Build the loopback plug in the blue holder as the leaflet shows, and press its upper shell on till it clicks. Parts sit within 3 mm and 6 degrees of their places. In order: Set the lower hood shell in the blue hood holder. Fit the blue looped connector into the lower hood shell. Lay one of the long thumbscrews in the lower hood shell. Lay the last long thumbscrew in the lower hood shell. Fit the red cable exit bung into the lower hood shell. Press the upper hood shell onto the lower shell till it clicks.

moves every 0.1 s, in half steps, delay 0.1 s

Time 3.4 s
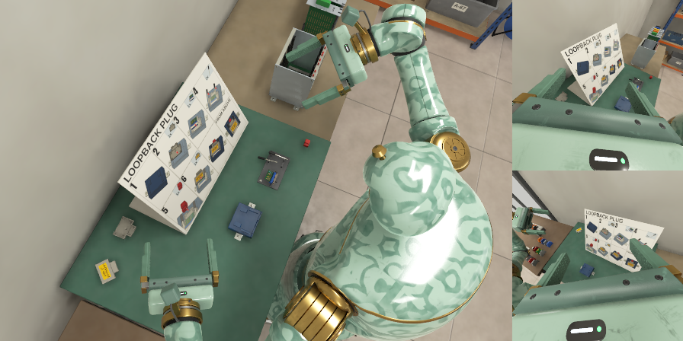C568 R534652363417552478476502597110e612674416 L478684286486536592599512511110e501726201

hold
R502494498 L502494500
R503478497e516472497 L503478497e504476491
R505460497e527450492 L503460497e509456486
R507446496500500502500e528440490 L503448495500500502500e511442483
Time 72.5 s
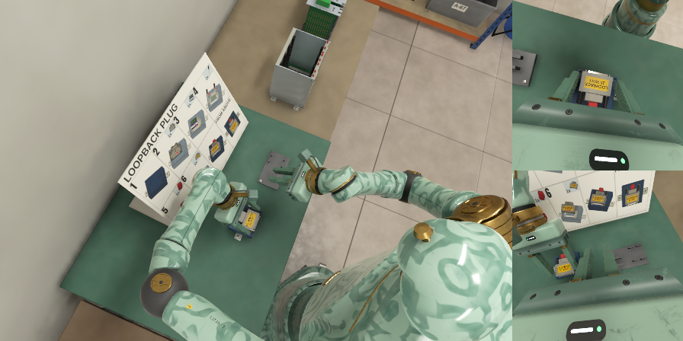C568 R532730343431564534544500590019e630732337 L521756313555580475461498408066e472686261

L496426464496474482500
L497430449496470480500
L498442435497470478500
L496452427497470478500
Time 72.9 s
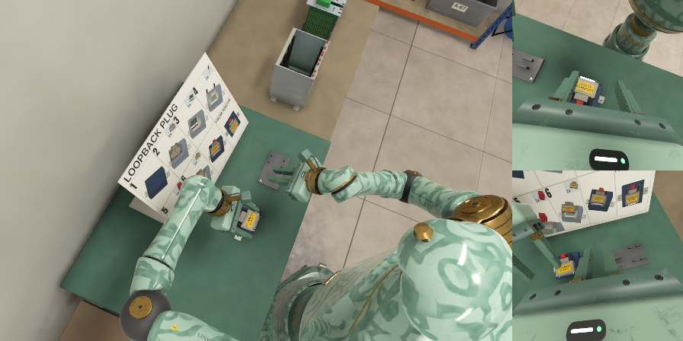C568 R532730343431564534544500590019e630732337 L521742307566573484477499403066e464681248

L495462431499476484500
L496474446500486490500
L499484466499494494500
L500492482
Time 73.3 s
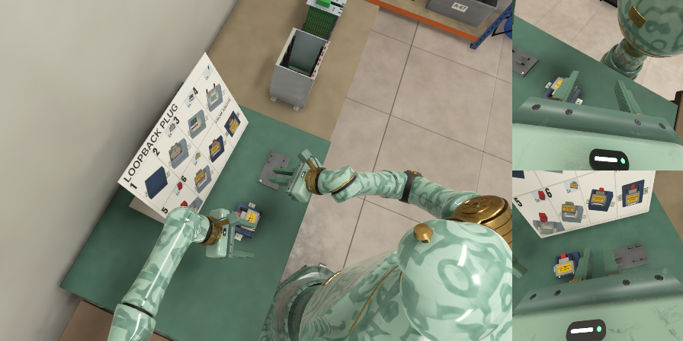C568 R532730343431564534544500590019e630732337 L520734294576565496494501400066e459679228

L500496492
L501500496
hold
hold
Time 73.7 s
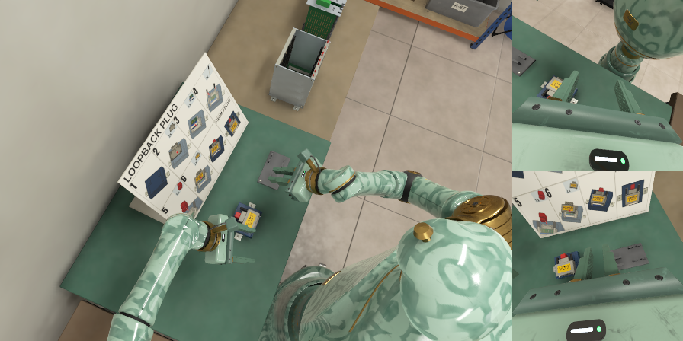C568 R532730343431564534544500590019e630732337 L520733291577564496495500400066e459679225

hold
hold
hold
hold
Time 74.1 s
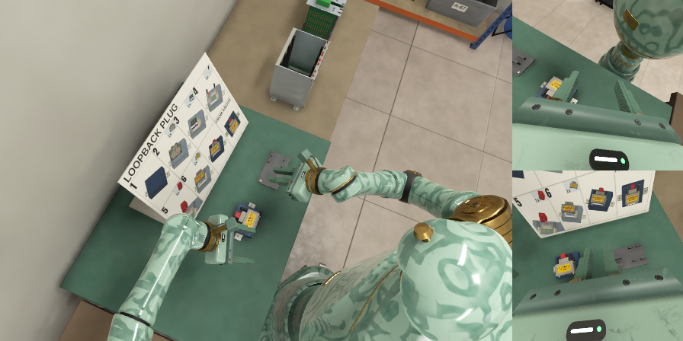C568 R532730343431564534544500590019e630732337 L520733291577564496494500400066e459679225

hold
hold
hold
hold
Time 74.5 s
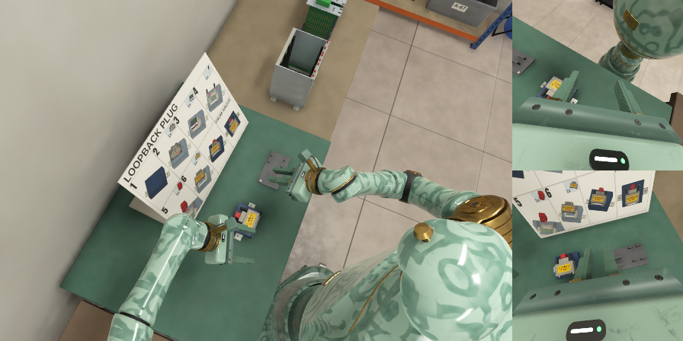C568 R532730343431564534544500590019e630732337 L520733291577564496494500400066e459679225

done
